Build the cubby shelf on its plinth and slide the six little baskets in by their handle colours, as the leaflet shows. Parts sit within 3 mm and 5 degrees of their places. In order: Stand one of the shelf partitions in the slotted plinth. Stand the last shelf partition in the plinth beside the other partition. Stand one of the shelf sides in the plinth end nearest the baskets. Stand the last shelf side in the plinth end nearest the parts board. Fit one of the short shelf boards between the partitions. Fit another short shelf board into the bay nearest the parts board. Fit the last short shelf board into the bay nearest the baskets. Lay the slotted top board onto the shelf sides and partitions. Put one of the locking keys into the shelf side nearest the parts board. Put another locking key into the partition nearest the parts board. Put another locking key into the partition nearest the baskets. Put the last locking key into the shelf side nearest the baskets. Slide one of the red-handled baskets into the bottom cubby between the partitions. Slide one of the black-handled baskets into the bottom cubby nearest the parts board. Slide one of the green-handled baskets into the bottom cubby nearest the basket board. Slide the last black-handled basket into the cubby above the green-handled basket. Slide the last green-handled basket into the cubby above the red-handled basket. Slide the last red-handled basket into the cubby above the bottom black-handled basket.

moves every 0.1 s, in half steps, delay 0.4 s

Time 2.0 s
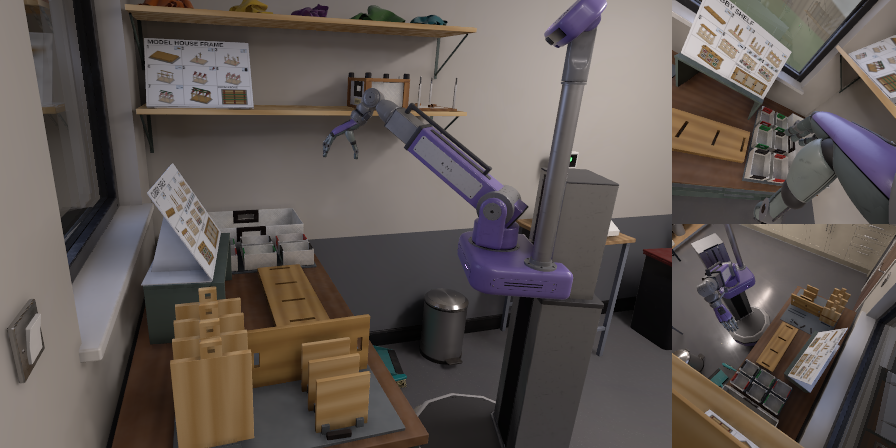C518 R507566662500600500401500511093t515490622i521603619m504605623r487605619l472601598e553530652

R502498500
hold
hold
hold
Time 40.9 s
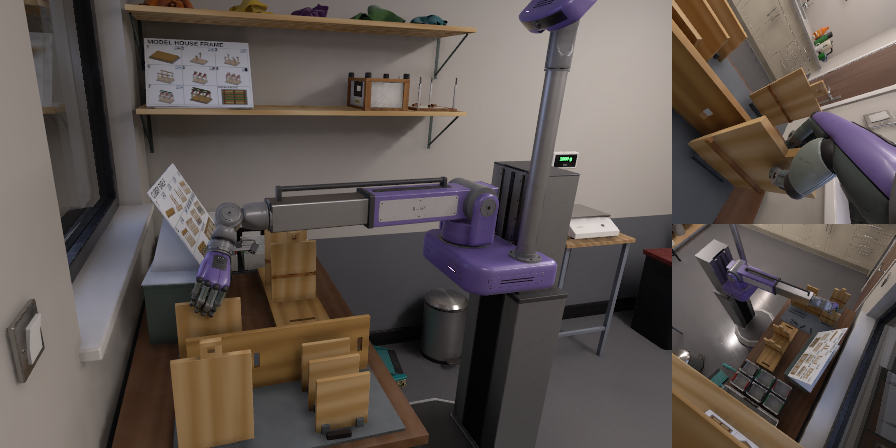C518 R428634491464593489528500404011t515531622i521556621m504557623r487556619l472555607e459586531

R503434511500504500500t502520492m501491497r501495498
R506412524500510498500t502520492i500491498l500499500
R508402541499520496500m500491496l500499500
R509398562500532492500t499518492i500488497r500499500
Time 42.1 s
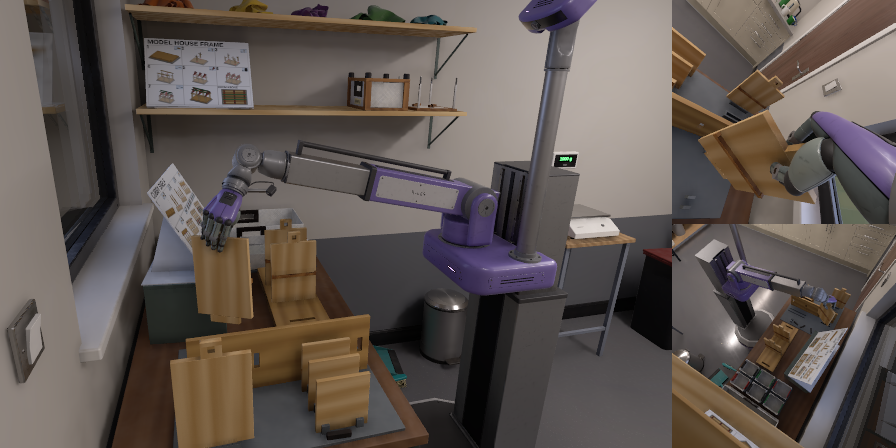C518 R432598514471596502489499401006t517536622i521559622m504556623r488555619l472556607e468556546

R535446581502544499500
R537450582502544500500
R539454582504542501500
R538456584506544500500
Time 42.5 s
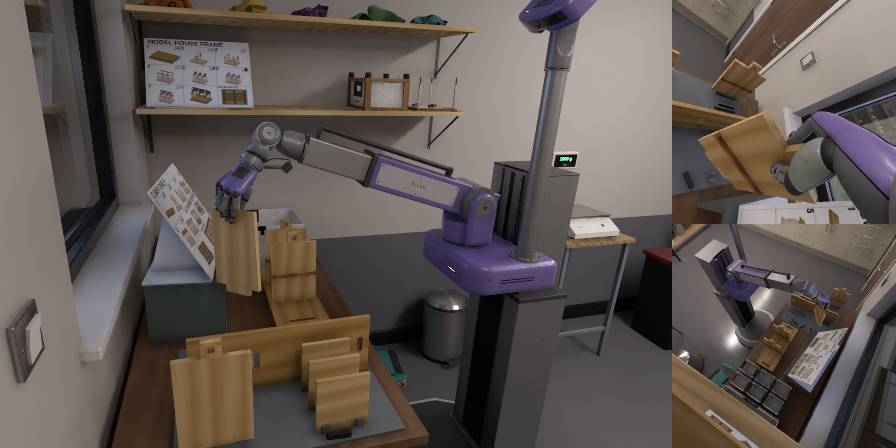C518 R437585530476597510459499409006t517536622i521559622m504557623r488555619l472556607e479545557

R538458584506544500500
R536460586506544500500
R535462588508544500500
R533464589509544498500
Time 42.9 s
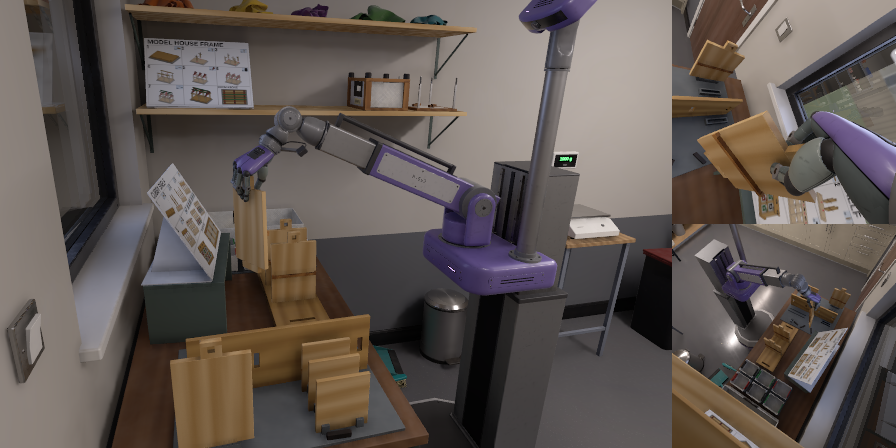C518 R445576547480596518433500426006t517536622i521559622m504557623r488555619l472556607e492537565

R532466591509542496500
R529468596511542497500
R525470597511542497500t497519491
R524474601512544495500
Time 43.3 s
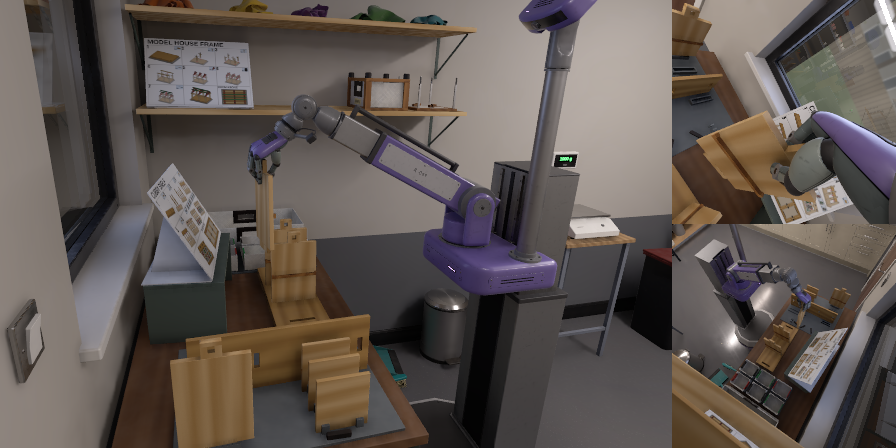C518 R452568565488596527413502451006t517536622i521559622m504557623r488555619l472556607e502531571

R522478601512544495500
R521480604512542495500
R518484606514542495500
R515490609514542495500
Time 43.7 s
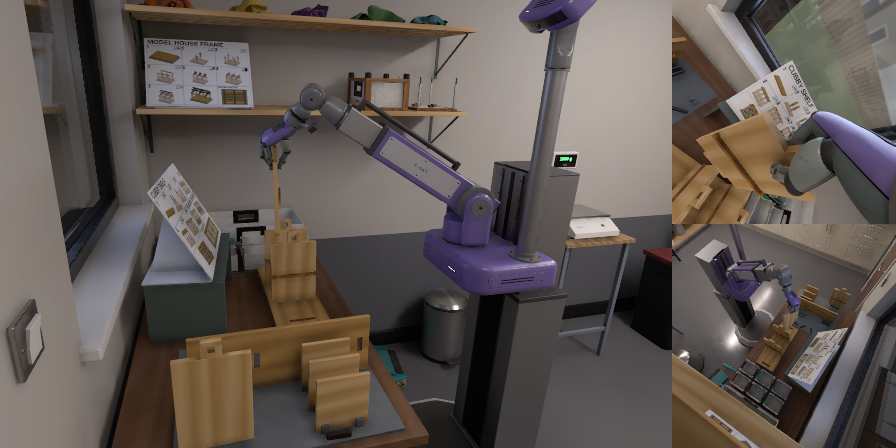C518 R458562585499594534402506479006t516536622i521559622m504557623r488555619l472556607e506525578

R512496613516542496500
R511502612515542498500
R505512609513542497500
R502526606511544499500
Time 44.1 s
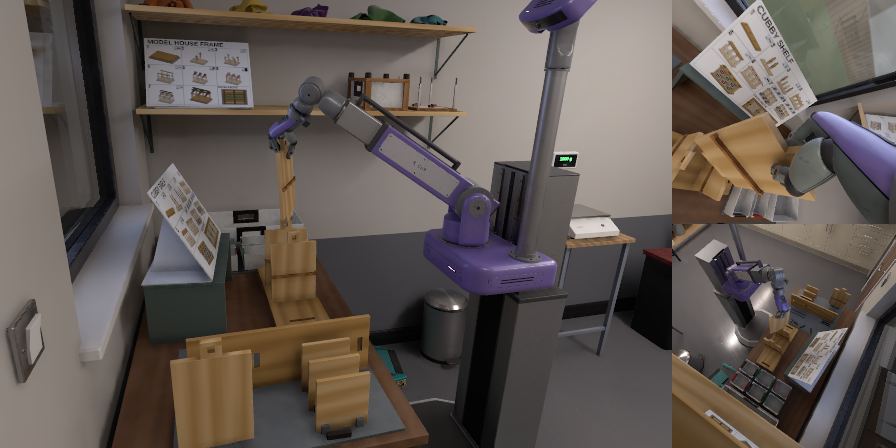C518 R462559606513591539401509510007t516536622i521558622m504557623r488556619l472556607e505522586

R495540602510544501500
R489554592508542502500
R483570582505542505500
R477586573500542506500
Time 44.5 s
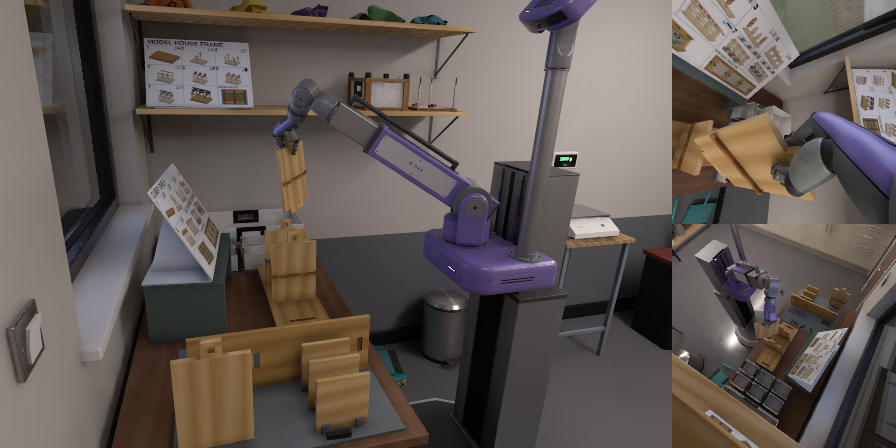C518 R464560629526588540409509540007t516536622i521558622m504557623r488556619l472556607e500524597

R472598561498542508500
R468610552496540507500
R469616542496538509500
R469618533496534509500
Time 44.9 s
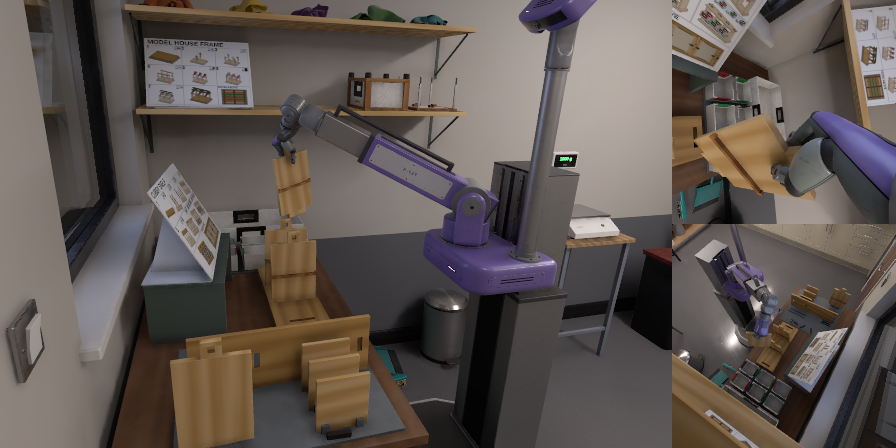C518 R462572647535587534425505566007t516536622i521558622m504557623r488556619l472556607e491533608

R473620526494530509500
R476618521494524509500
R482612514496520507500
R490592508499512506500
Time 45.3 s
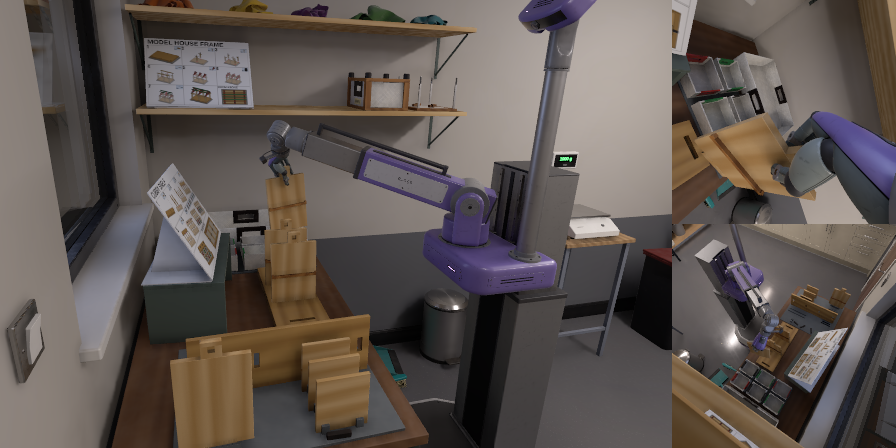C518 R456595656538590520447503585007t516536622i521558622m504557623r488556619l472556607e479550618

R497566503499506504500
R500538500
R500516500
R502504500500500500500
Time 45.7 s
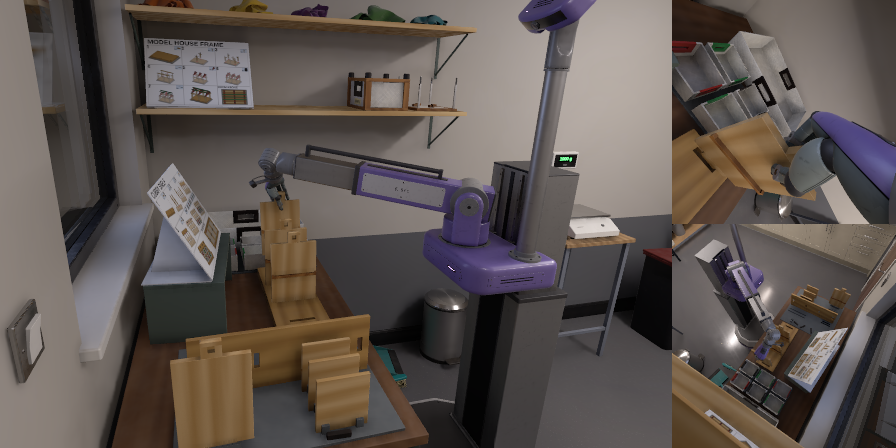C518 R451619660536593511461504592007t516536622i521558622m504557623r488556619l472556607e471570623

hold
hold
hold
hold
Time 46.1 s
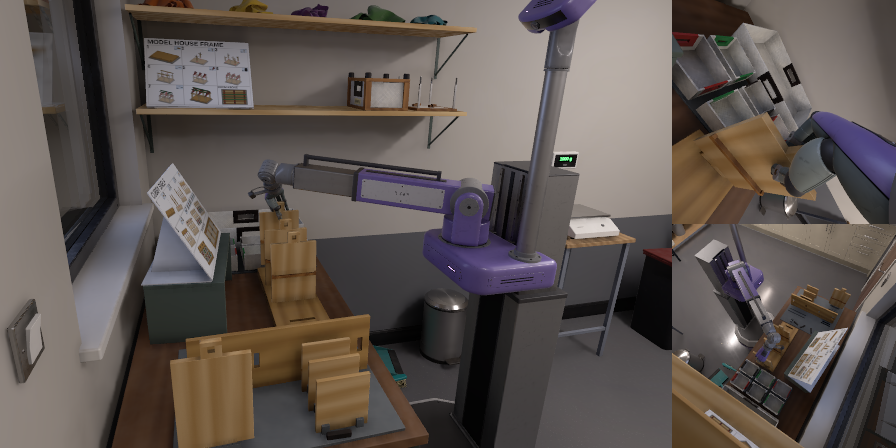C518 R450627660535593510463504593007t516536622i521558622m504557623r488556619l472556607e470579624

hold
R501496496
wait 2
Rt499520492i499492498m501491496
hold
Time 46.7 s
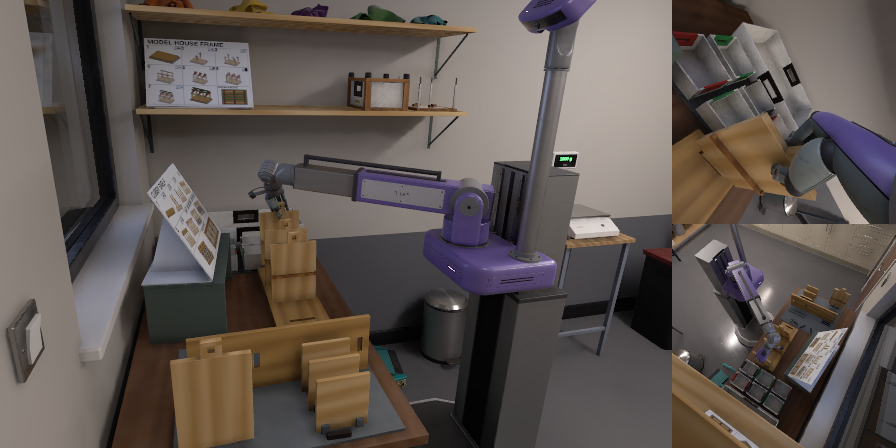C518 R450627660535593510463504593007t516536622i521558622m504557623r488556619l472556607e470579624

hold
hold
R498500501
R498502501
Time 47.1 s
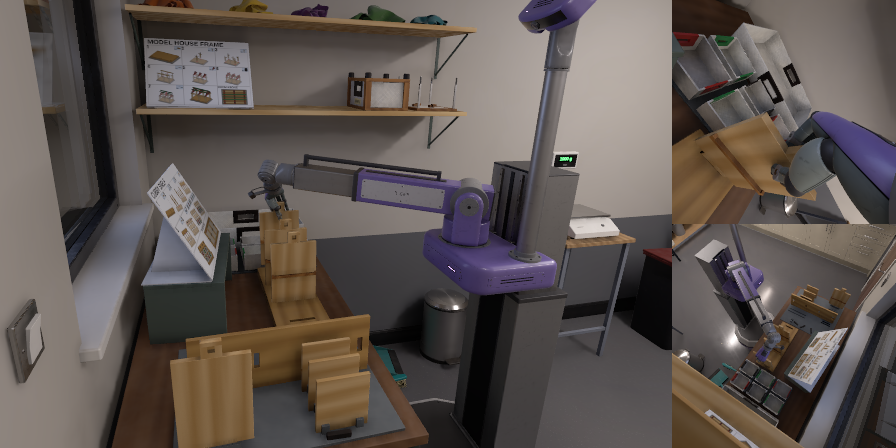C518 R450627660535593510463504593007t516536622i521558622m504557623r488556619l472556607e470579624

R498506501
R502508500
R502510500
R502510500
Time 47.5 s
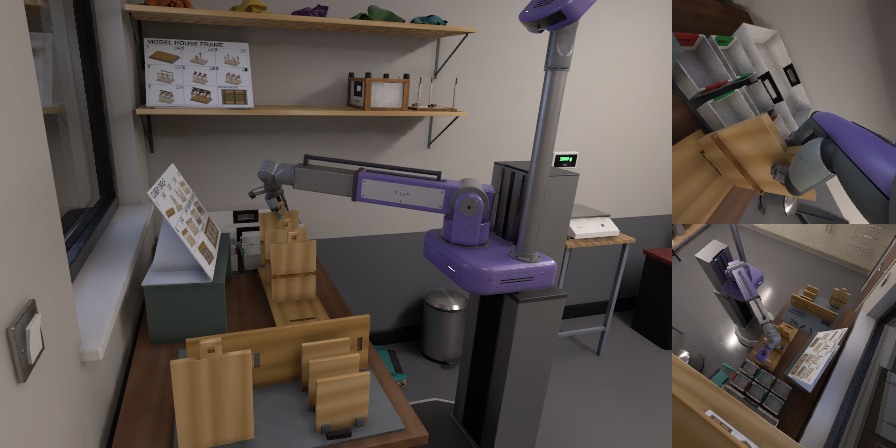C518 R450627660535593510463504593007t516536622i521558622m504557623r488556619l472556607e470579624

R502510499
R504508499
R504508499
R504508499500500502500
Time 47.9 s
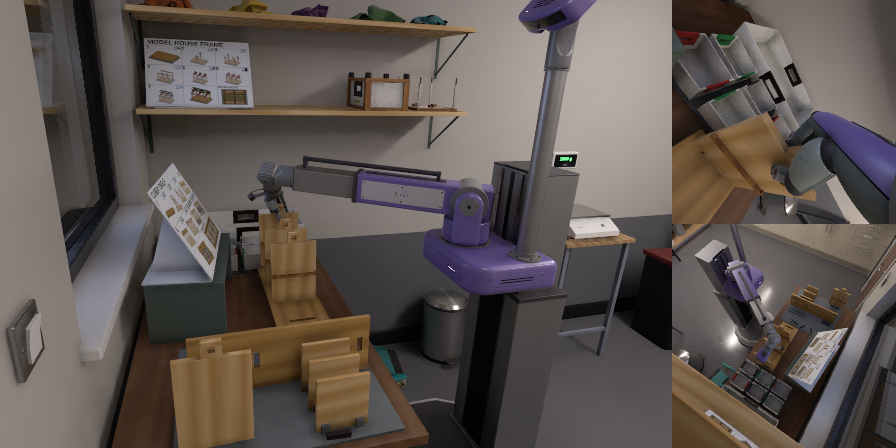C518 R450629660535593510463504593007t516536622i521558622m504557623r488556619l472556607e470581624

R504510499
hold
R502500500
R502498500
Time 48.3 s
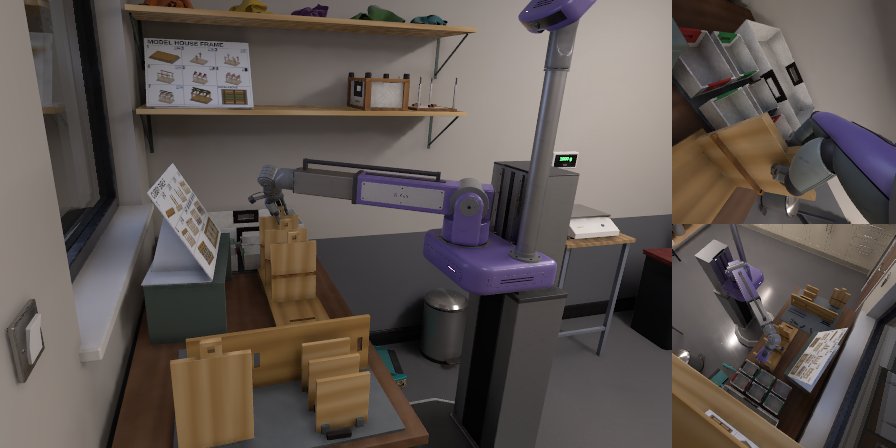C518 R450632660535593510463504593007t516536622i521558622m504557623r488556619l472556607e470583624

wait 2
Rt499514495i500494499m500493497
Rt499504499i500498500m500498499r500499500
Rt500499500i500501500m500501500r500501500
Rl500501500
Rt500500499i500501500m500501500r500502500l500502500
Rt500500499i500501500m500501499r500502500l500502500
Rt500497500i500503501m500503500r500504500l500504500
Rt499493500i500507501m500508500r500508500l499512501
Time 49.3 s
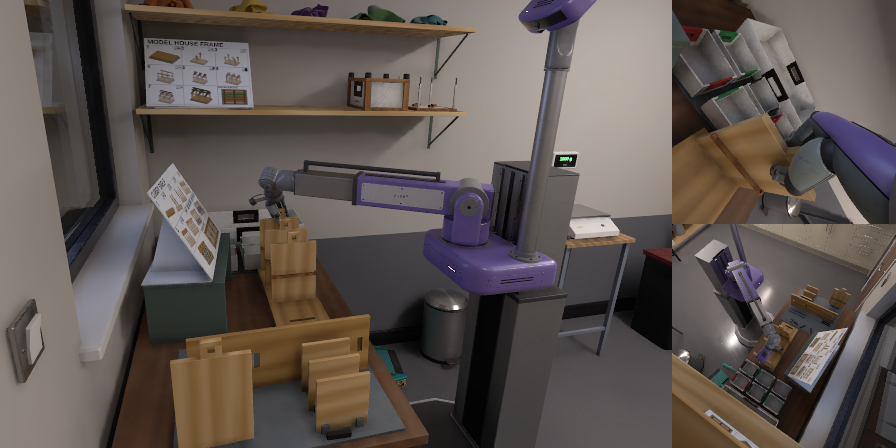C518 R450633660535593510463504593010t516534622i521559622m504558623r488556619l472556607e471584624

Rt499491500i500510500m500510500r500508500l500510500
Rt499494500i500507500m500508500r500509500l500509500
Rl501506500
Rl500504500
hold
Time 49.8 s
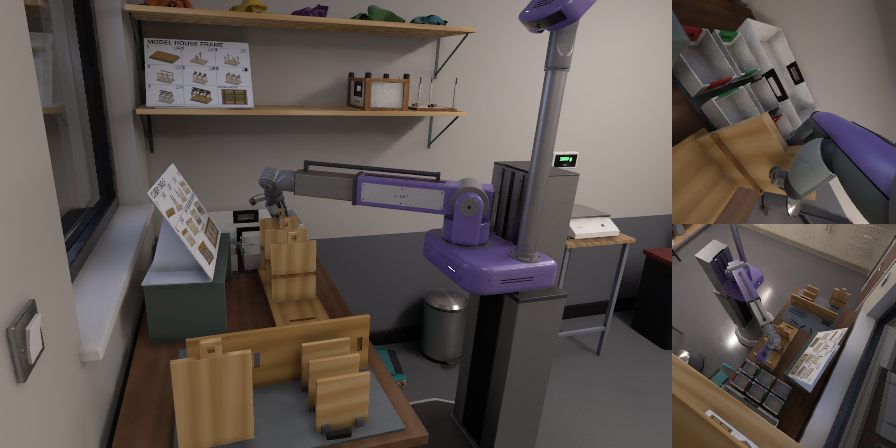C518 R450633660535593510463504593020t515529622i521565623m504564623r488563619l472565608e471584624

hold
hold
hold
R502472499
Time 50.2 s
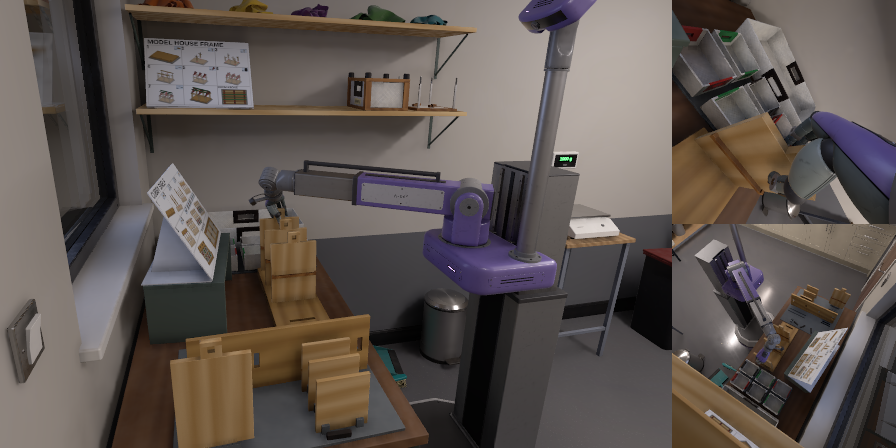C518 R450633660535593510463504593030t515525622i521570623m504570623r488570619l472572608e471584624

R502442499
R502418500
R500412498
R496420483501500502500
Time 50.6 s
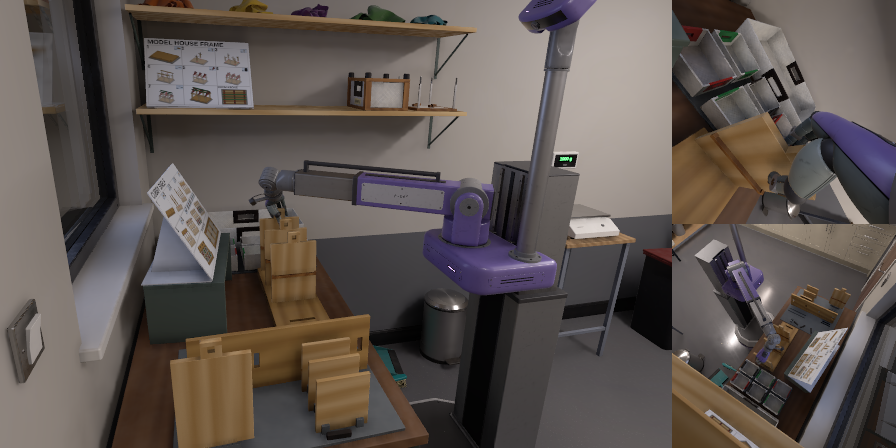C518 R450633660535593510463504593030t515525622i521570623m504570623r488570619l472572608e471584624

R489436462501500504500
R479464431502500509500
R472488408501502513500
R467502395500502516500
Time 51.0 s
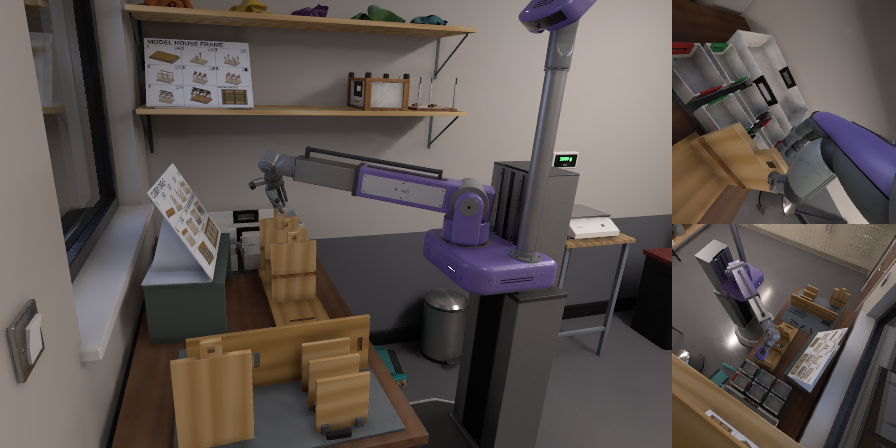C518 R450617660534593510463504593030t515525622i521570623m504570623r488570619l472572608e471572624

R466504392500502516500
R466504392500502516500
R468502399498502516500
R474500415498500514500
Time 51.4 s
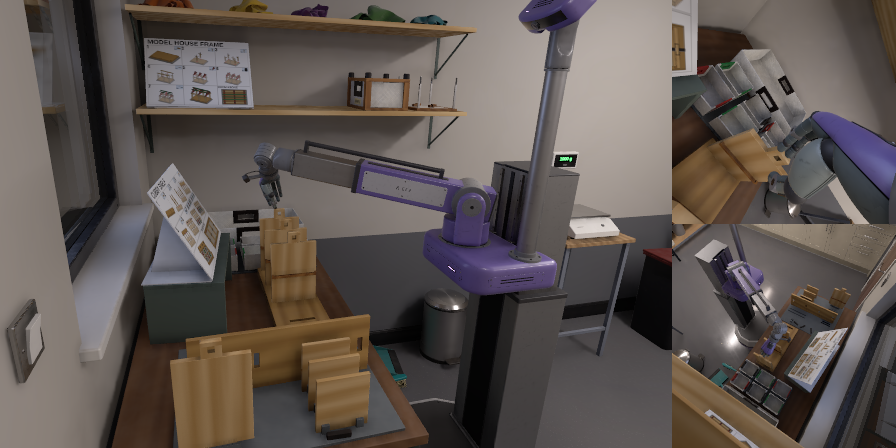C518 R445611645528596511463500593030t515525622i521570623m504570623r488570619l472572608e470565613

R481500437499500512500
R490500466
hold
hold
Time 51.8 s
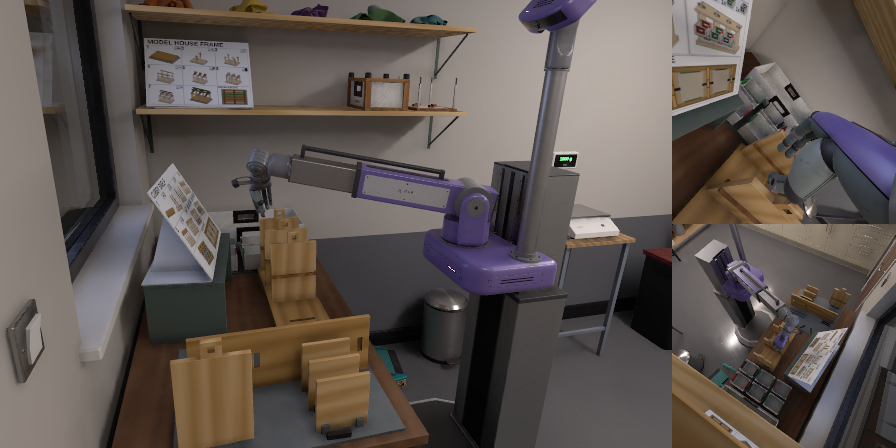C518 R438612623517598510465496593030t515525622i521570623m504570623r488570619l472572608e468566594

hold
hold
hold
R501498502
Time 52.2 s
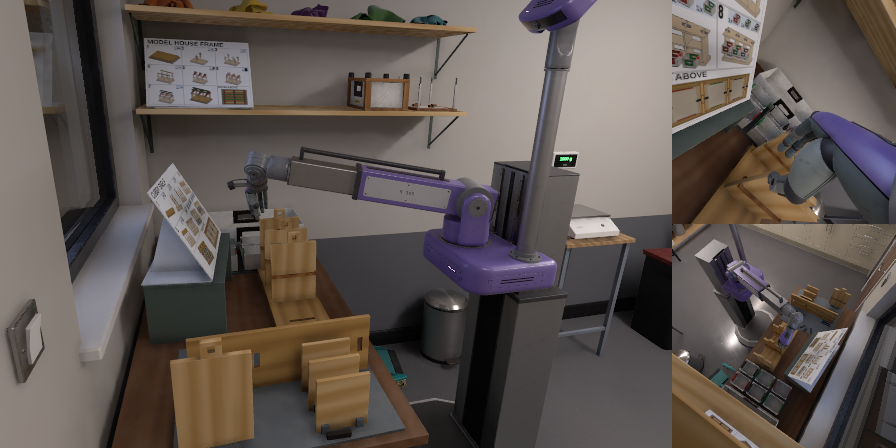C518 R436612617513599510465495593030t515525622i521570623m504570623r488570619l472572608e468567587

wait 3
B500502500
B499509500
B498519500
B497529500
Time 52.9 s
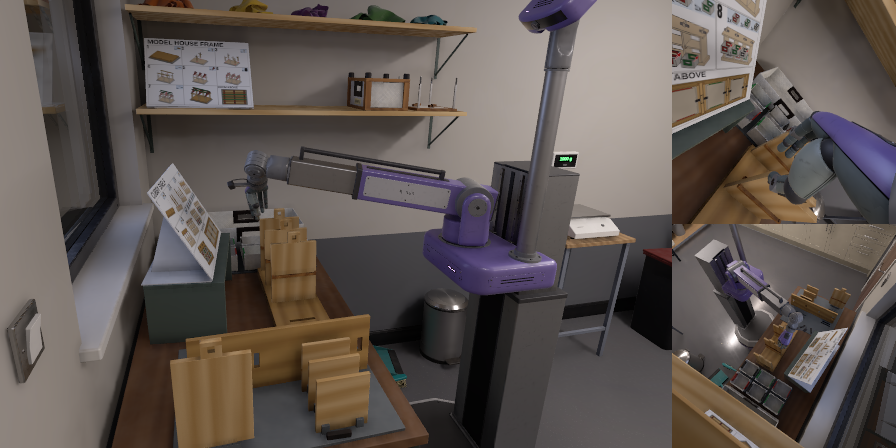C518 R436612617513599510465495593030t515525622i521570623m504570623r488570619l472572608e468567587

B496538500
B495547500
B494554500
B493560500
